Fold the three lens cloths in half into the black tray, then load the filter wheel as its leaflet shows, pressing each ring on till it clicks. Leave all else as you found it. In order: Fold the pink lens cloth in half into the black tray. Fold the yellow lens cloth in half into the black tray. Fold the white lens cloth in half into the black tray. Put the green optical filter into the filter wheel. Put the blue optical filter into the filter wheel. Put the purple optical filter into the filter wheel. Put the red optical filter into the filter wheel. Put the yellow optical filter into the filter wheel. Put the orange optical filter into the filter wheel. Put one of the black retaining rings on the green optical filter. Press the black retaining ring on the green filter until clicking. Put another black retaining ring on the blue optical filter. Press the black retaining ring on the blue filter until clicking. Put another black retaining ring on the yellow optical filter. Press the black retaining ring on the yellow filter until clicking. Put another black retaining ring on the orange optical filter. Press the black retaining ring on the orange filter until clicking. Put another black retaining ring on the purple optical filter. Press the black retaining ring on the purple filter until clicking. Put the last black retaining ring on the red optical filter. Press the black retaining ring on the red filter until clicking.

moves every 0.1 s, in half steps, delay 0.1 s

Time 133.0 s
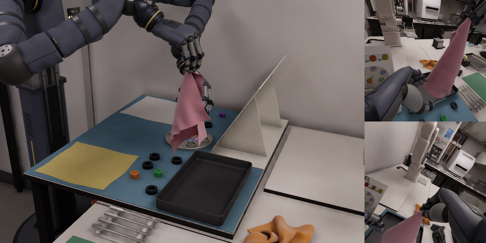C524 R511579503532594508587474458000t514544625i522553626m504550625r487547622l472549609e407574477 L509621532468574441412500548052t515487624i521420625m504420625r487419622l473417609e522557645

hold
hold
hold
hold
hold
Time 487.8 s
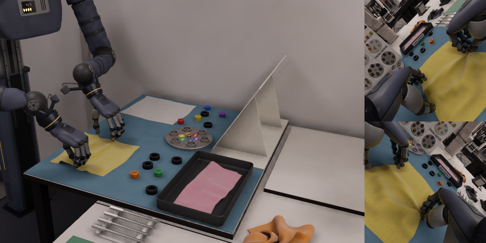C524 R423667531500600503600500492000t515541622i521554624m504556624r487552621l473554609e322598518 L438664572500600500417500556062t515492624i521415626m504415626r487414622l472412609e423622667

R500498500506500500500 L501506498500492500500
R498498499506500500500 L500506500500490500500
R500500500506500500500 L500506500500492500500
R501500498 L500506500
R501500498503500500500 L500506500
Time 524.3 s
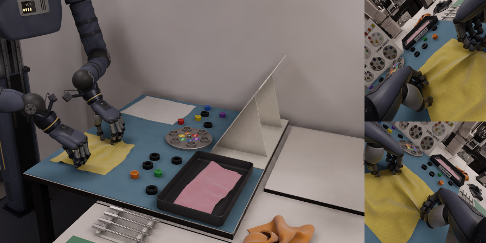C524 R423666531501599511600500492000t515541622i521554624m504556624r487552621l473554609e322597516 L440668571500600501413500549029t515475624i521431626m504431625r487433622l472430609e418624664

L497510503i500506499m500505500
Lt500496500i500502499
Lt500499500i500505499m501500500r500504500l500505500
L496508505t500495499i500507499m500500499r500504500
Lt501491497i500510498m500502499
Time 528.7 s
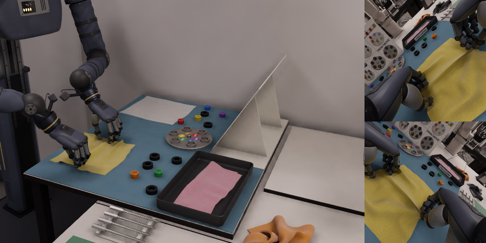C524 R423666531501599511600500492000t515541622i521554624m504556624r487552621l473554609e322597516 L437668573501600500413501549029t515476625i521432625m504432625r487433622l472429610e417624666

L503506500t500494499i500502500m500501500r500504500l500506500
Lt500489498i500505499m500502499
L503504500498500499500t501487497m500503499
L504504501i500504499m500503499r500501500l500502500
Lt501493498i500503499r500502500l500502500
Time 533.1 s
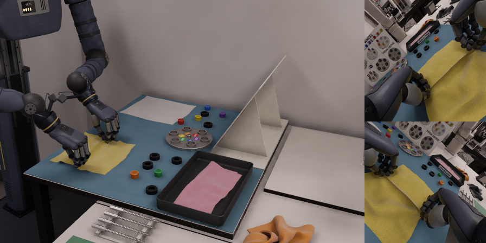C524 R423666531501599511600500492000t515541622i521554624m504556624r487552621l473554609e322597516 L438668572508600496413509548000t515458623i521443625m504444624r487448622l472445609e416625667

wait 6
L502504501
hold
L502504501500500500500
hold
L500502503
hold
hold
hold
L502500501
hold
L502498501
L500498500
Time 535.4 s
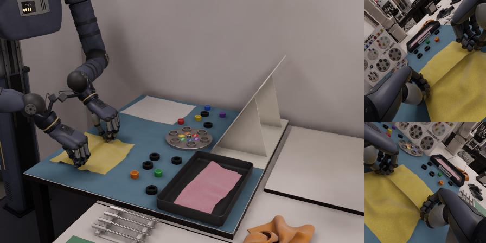C524 R423666531501599511600500492000t515541622i521554624m504556624r487552621l473554609e322597516 L438667572509600496413509548000t515457622i521443625m504444624r487448622l472446609e416625668

hold
hold
hold
R500498500 L500498500
R500496500 L500496500
R500494500 L500494500
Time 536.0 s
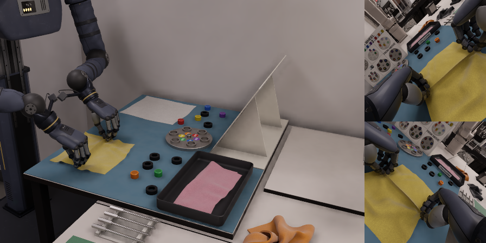C524 R423666531501599511600500492000t515541622i521554624m504556624r487552621l473554609e322597516 L438666572509600496413509548000t515457622i521443625m504444625r487448622l472446609e416625668

R500494500 L500494500
R500494500500502500500 L500494500
R500494500 L500494500502502501500
R499494502 L500494500
R500494500 L502494501
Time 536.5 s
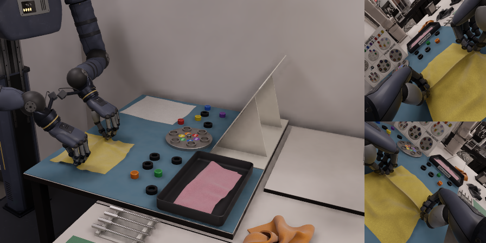C524 R423664531501599511600500491000t515541622i521554624m504556624r487552621l473554609e322596516 L438665572508600497413509549000t515457622i521443625m504444625r487448622l472446609e416624667

R500494500 L502494501499500502500
R500492500 L500492500
R500492500500502500500 L500492500499500502500
R502490501 L500490500
R500490503 L500490500
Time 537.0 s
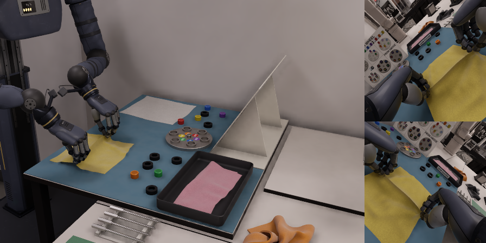C524 R423663531501599511599500490000t515541622i521554624m504556624r487552621l473554609e321596516 L438663572507600496413508549000t515457622i521443625m504444624r487448622l472446609e416624668

R500490500 L500490500499500502500
R500490500 L500488500
R500488500500502500500 L502488501499502502500
R500486500 L500488500499502502500
R500486500 L500486500
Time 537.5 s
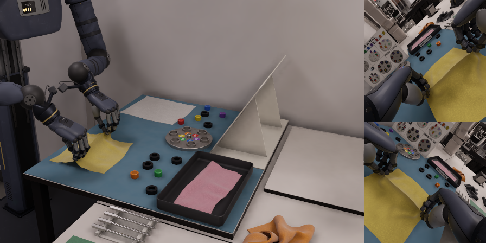C524 R423659531501599511599500489000t515541622i521554624m504556624r487552621l473554609e321595515 L438659572506600495413508549000t515457623i521443625m504444624r487448622l472446609e417624668

R500486500 L500486500500500503500
R500486500500502500500 L500486500
R500484500 L500484500500502503500
R499484502 L500482500499502502500
R500484500 L502484501499500502500
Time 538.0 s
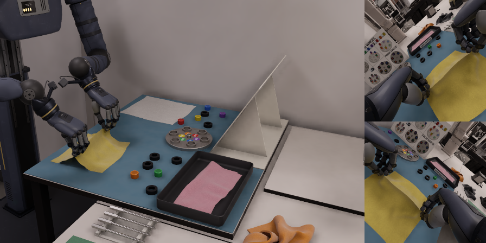C524 R423655531501599511599500488000t515541622i521554624m504556624r487552621l473554609e320594514 L438655572504600494414506550000t515457623i521443625m504444624r487448622l472446609e418624667

R500482500500502500500 L500484500499500502500
R500482500 L500482500
R500482500500502500500 L500482500500502503500e511496496
R502482501 L500482500
R502482501500502500500 L500482500
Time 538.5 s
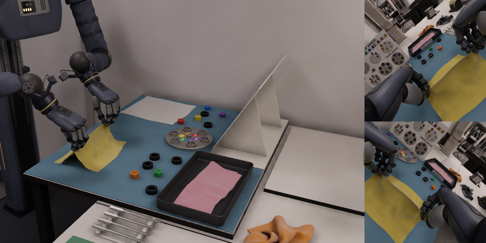C524 R423651531501599511599500487000t515541622i521554624m504556624r487552621l473554609e320592514 L438651572502600494414505551000t515457623i521443625m504444624r487448622l472446609e419623667

R500482500 L500482500499500502500
R500480500 L500480500497500503500
R499480502500502500500 L500480500
R499482502 L502482501500502503500
R500482500 L500482500
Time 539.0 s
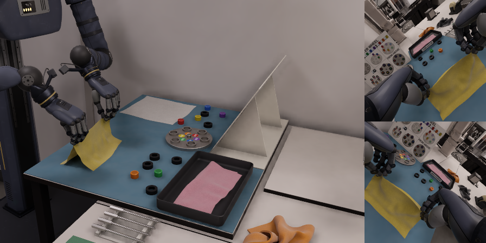C524 R423646531502599511599500485000t515541622i521554624m504556624r487552621l473554609e320591513 L438646572500600493414504551000t515457623i521443625m504444624r487448622l472446609e420623666

R501482498 L500482500
R500482500 L500482500
R500482500 L500482500500500503500
R500482500500502500500 L500484500
R499484502 L502484501
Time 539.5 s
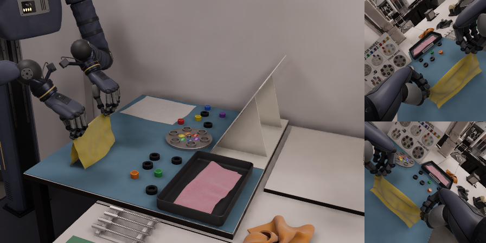C524 R423641531502599511599500484000t515541622i521554624m504556624r487552621l473554609e320590512 L438642572498600493414502551000t515457623i521443625m504444624r487448622l472446609e421623664

R499486502 L503484500
R500486500 L500484500
R500486500 L500486500
R500486500 L500486500500500503500
R500486500500502500500 L500486500
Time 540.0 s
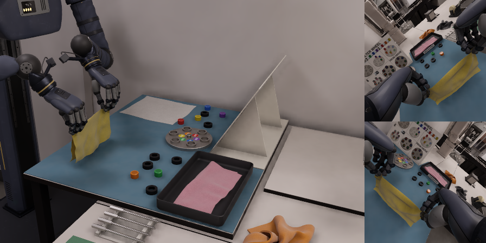C524 R423637531502599510599500484000t515541622i521554624m504556624r487552621l473554609e320588511 L438638572498600493414502551000t515457623i521443625m504444624r487448622l472446609e421622663

R500486500 L500488500
R500488500 L500488500500502500500
R500490500 L500490500
R500490500 L500490500
R500490500 L500490500
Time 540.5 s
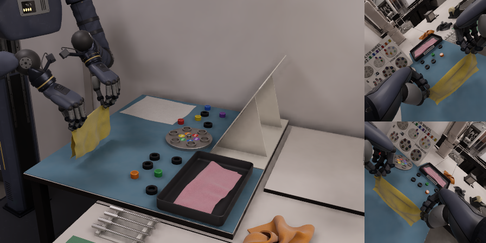C524 R423634531502599510599500483000t515541622i521554624m504556624r487552621l473554609e320587510 L438634572497600493415501552000t515457623i521443625m504444624r487448622l472446609e422622661

R499492502 L500492500e508496497
R499492502 L500492500
R500492500 L502492501499500502500
R500492500 L500492500
R500494500500502500500 L500494500
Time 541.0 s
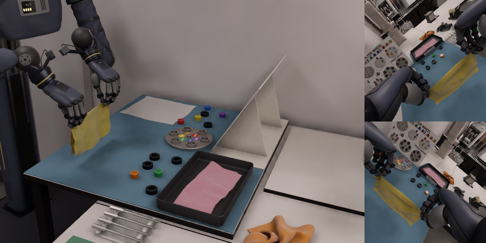C524 R423632531502599511599500483000t515541622i521554624m504556624r487552621l473554609e320587510 L438633572496600492415501552000t515457623i521443625m504444624r487448622l472446609e423621661

R500494500 L500494500
R500494500 L500494500
R500494500 L500494500502500501500
R500494500 L502496501
L502496501
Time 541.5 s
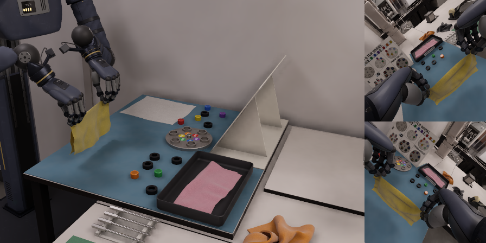C524 R423631531502599511598500482000t515541622i521554624m504556624r487552621l473554609e320586510 L438631572496600493415500552000t515457623i521443625m504444624r487448622l472446609e423621660

hold
hold
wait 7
L500500500
R502498501
R503498500 L503500500
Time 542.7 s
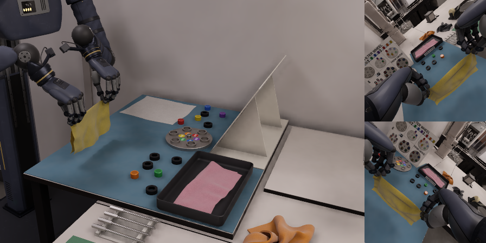C524 R423630531502599511598500482000t515541622i521554624m504556624r487552621l473554609e320586510 L438631572496600493415500552000t515457622i521443625m504444624r487448622l472446609e424621660

R506498500 L507500498
R507500498 L508498497
R508500497 L508498497
R508500497 L510498498
R510498498 L510498498
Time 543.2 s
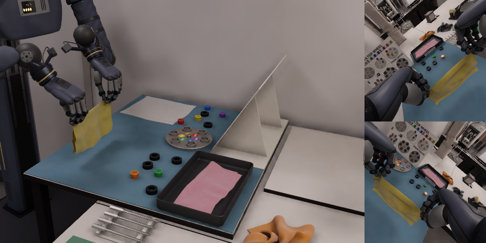C524 R425630531502599511598500482000t515541622i521554624m504556624r487552621l473554609e322587510 L441631571496600493415500552000t515457622i521443625m504444624r487448622l472446609e424621659

R513498498 L513498498
R515498498 L517498496
R517500496500502500500 L520500496500502500500
R518500495 L519500493
R521498494 L519498493e521492500
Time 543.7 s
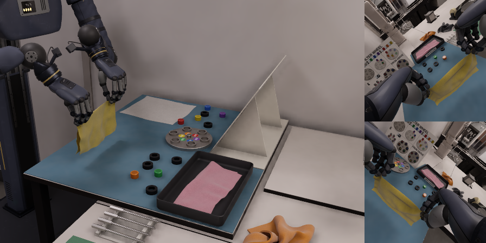C524 R429630530502599511598500481000t515541622i521554624m504556624r487552621l473554609e326588510 L445630570495600493415500553000t515457622i521443625m504444624r487448622l472446609e426620659

R521498494 L522496493e528488501
R522498493 L524498494e530486502
R524498494 L524498494e528486501
R524498494500502500500 L525498493e530486502
R522498493 L525496493498502499500e528484501
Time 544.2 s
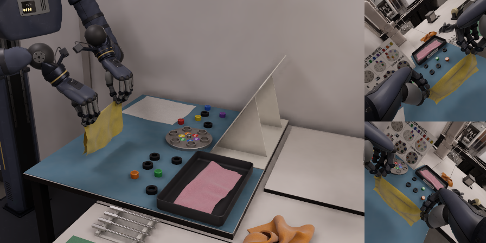C524 R435630528502599511598500481000t515541622i521554624m504556624r487552621l473554609e332589510 L451630568496600493415500553000t515457622i521443625m504444624r487448622l472446609e434616658

R524496494 L524498494e527484502
R522498493 L524498494e524484500
R521498494 L522498493
R518498495 L521498494
R517498496 L517500496
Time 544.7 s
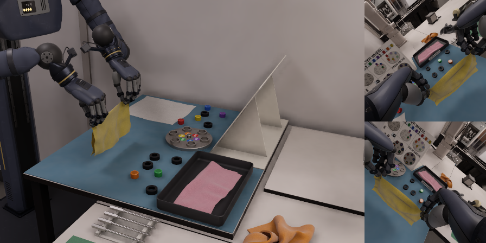C524 R441629526502599511598500481000t515541622i521554624m504556624r487552621l473554609e337590511 L457629566496600493416501554000t515457622i521443625m504444624r487448622l472446609e439613658

R514498496500502500500 L514498496500502500500
R514498496 L514498496
R511498496 L514498496
R510498498 L510498498
R507500498 L507498498
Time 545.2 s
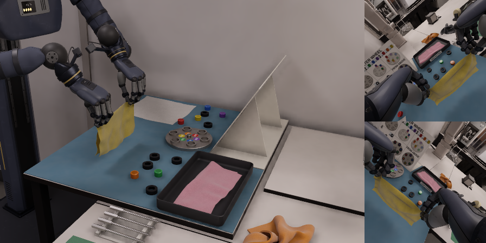C524 R444629525502599511598500480000t515541622i521554624m504556624r487552621l473554609e340590512 L461629565496600493416500554000t515457622i521443625m504444624r487448622l472446609e441612658

R507500498 L507500498
R507500498 L507500498
hold
hold
hold
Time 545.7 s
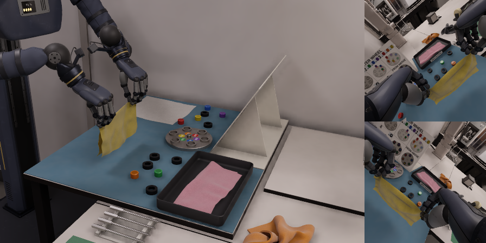C524 R446629525502599511598500480000t515541622i521554624m504556624r487552621l473554609e342590512 L462629565496600493416500554000t515457622i521443625m504444624r487448622l472446609e441611657

hold
hold
B504500500
B513500500
R501500498 B525500500
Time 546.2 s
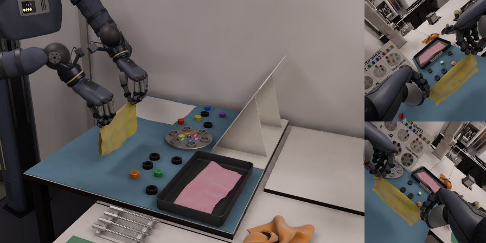C524 R447628524502599510598500480000t515541622i521554624m504556624r487552621l473554609e344590511 L463628564496600493416501554000t515457622i521443625m504444624r487448622l472446609e443611656

B538500500
B549500500
B556500500
B561500500
B565500500
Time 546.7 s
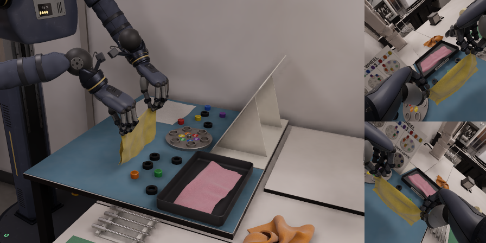C524 R469629509502599511598500480000t515541622i521554624m504556624r487552621l473554609e365590496 L485629549496600493416501554000t515457622i521443625m504444624r487448622l472446609e464611641

B565500500
B561500500
B555500500
B547500500
B537500500
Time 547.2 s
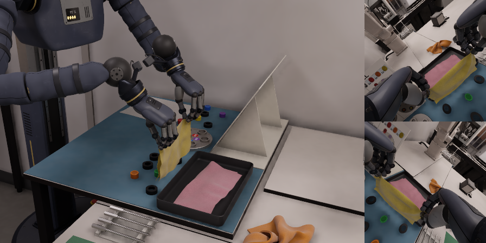C524 R495629491502599511598501480000t515541622i521554624m504556624r487552621l473554609e390590478 L511629531496600493416500554000t515457622i521443625m504444624r487448622l472446609e490611624

B525500500
B512500500
hold
hold
hold
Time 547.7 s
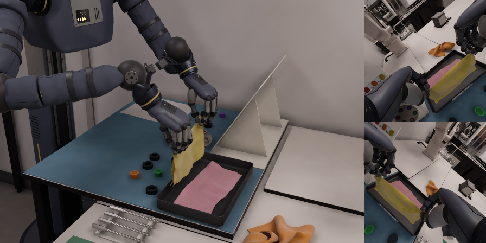C524 R499629488502599511598500480000t515541622i521554624m504556624r487552621l473554609e396590475 L516629528496600493416501555000t515457622i521443625m504444624r487448622l472446609e495611620

hold
hold
hold
hold
hold
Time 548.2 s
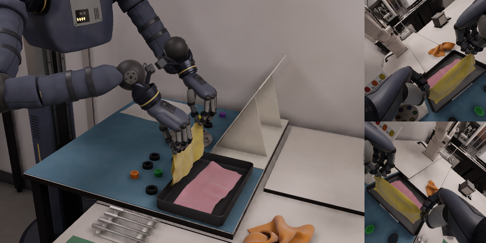C524 R500629488502599511598500480000t515541622i521554624m504556624r487552621l473554609e396590475 L516629528496600493416500554000t515457622i521443625m504444624r487448622l472446609e495611620

hold
hold
hold
hold
hold
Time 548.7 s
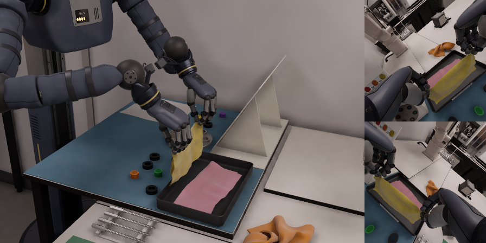C524 R500629488502599511598500480000t515541622i521554624m504556624r487552621l473554609e396590475 L516629528496600493416500554000t515457622i521443625m504444624r487448622l472446609e495611620

hold
hold
hold
hold
hold
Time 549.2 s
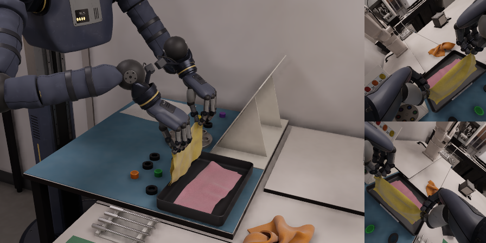C524 R500629488502599511598500480000t515541622i521554624m504556624r487552621l473554609e396590475 L516629528496600493416500554000t515457622i521443625m504444624r487448622l472446609e495611620

hold
hold
hold
hold
hold
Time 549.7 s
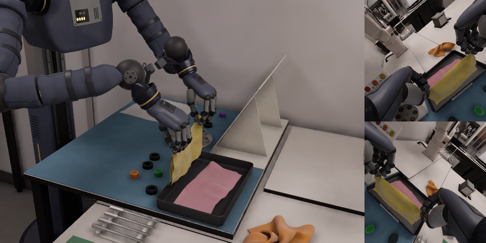C524 R500629488502599511598500480000t515541622i521554624m504556624r487552621l473554609e396590475 L516629528496600493416500554000t515457622i521443625m504444624r487448622l472446609e495611620

hold
hold
hold
hold
hold
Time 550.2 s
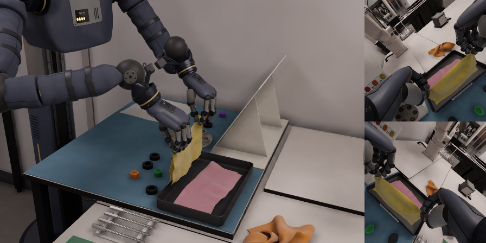C524 R500629488502599511598500480000t515541622i521554624m504556624r487552621l473554609e396590475 L516629528496600493416501554000t515457622i521443625m504444624r487448622l472446609e495611620

hold
hold
hold
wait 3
R500502500 L500502500
R500504500 L500504500
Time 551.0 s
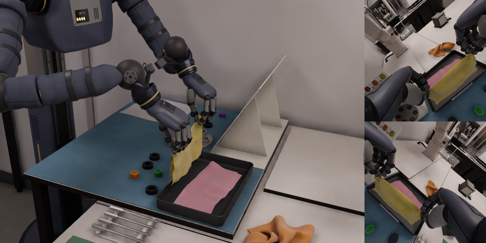C524 R500629488502599511598500480000t515541622i521554624m504556624r487552621l473554609e396590475 L516629528496600493416501554000t515457622i521443625m504444624r487448622l472446609e495611620

R500504500 L500504500
R500504500 L500504500
R502504501
R502504501 L501504498
R501504498 L501504498
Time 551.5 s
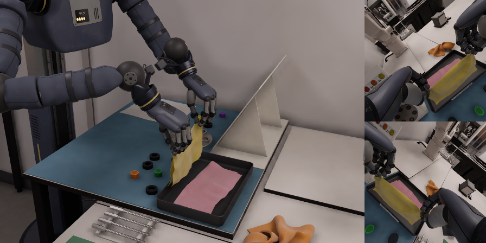C524 R500630488502599511598500480000t515541622i521554624m504556624r487552621l473554609e396590475 L516630528496600493416501554000t515457622i521443625m504444624r487448622l472446609e495611620

R501506498 L500504500
R500506500 L500506500
R500506500 L503506500
R500506500 L503506500
R503508500 L503508500
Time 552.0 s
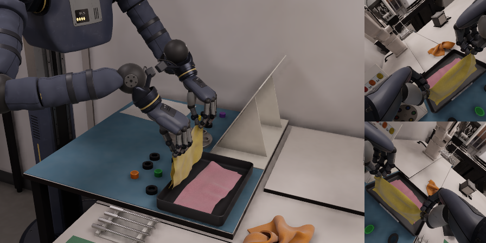C524 R500631487502599511598500480000t515541622i521554624m504556624r487552621l473554609e396591475 L517631527496600493416500554000t515457622i521443625m504444624r487448622l472446609e495612621

R503508500 L500510500
R502510501 L500508500500498503500
R500510500 L501508498
R501510498 L501510498500500500500
R501510498 L501512498
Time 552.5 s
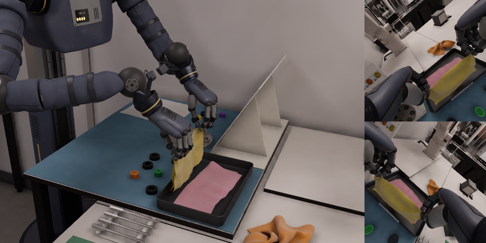C524 R500634487502599511598500480000t515541622i521554624m504556624r487552621l473554609e396592476 L517634527495600493416499554000t515457622i521443625m504444624r487448622l472446609e494612621

R502512501 L503512500
R502512501 L503512500
R501512498 L502512501
R501512498 L502512501
R501512498 L501510498
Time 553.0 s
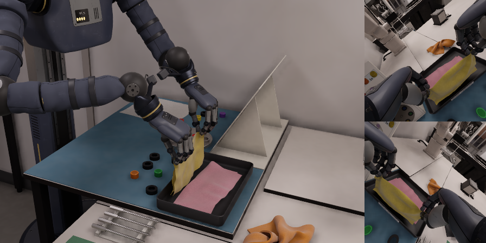C524 R501637487502599511598500480000t515541622i521554624m504556624r487552621l473554609e396593477 L518638527495600493416500554000t515457622i521443625m504444624r487448622l472446609e493613622

R504510498 L503510497
R507508498 L505508497
R508506497 L508506497
R510504495 L511504496
R511504496 L511504496
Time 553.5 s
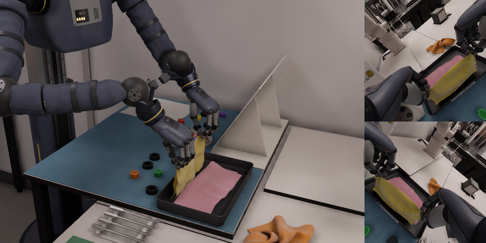C524 R502640486502599511598500480000t515541622i521554624m504556624r487552621l473554609e398594478 L519639526495600493416500554000t515457622i521443625m504444624r487448622l472446609e493613621

R511504496 L511506496
R511504496 L511504496
R511504496 L510504495
R510506495 L510504495
R507506495 L508506497
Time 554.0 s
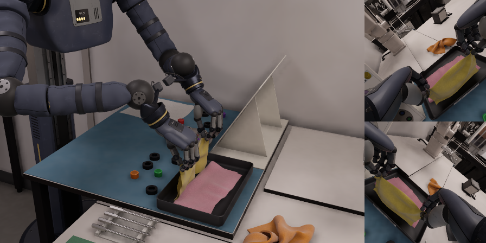C524 R505641485502599511598501480000t515541622i521554624m504556624r487552621l473554609e401594479 L522641525495600493416500554000t515457622i521443625m504444624r487448622l472446609e494612620

R508504497 L508504497
R508504497 L507504498
R507504498 L507504498
R506504500499500502500 L507504498500500503500
R505504497 L505504497
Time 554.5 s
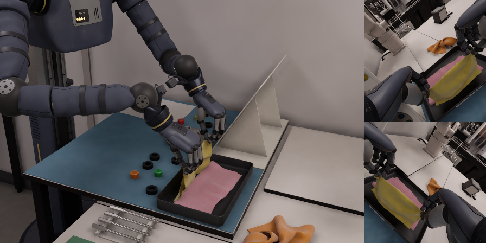C524 R507642485502599511598501480000t515541622i521554624m504556624r487552621l473554609e403594479 L524642524495600493416499554000t515457622i521443625m504444624r487448622l472446609e494612620

R505504497 L505504497
R504504498 L504504498
R504502498502500501500 L504502498
R504502498 L504502498
R504502498 L504502498
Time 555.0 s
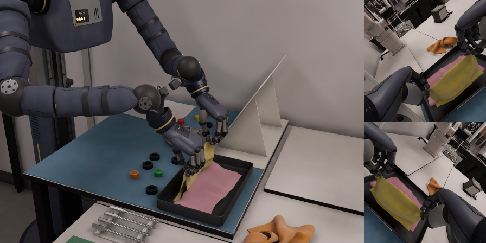C524 R509643484500599511598502480000t515541622i521554624m504556624r487552621l473554609e405594480 L526643524494600493416499554000t515457622i521443625m504444624r487448622l472446609e495611619

R503502500
R503502500 L501502498
R503502500 L501502498
L503502500
R501502498 L503502500
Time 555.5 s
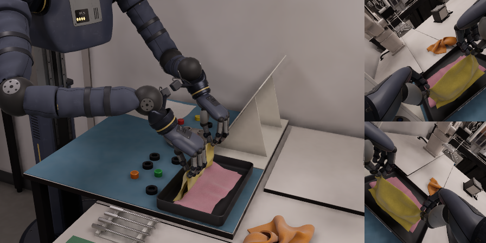C524 R510644484500599511598502480000t515541622i521554624m504556624r487552621l473554609e405594480 L526644523494600493416499554000t515457622i521443625m504444624r487448622l472446609e495611619

R501500498
hold
hold
R500500500
hold
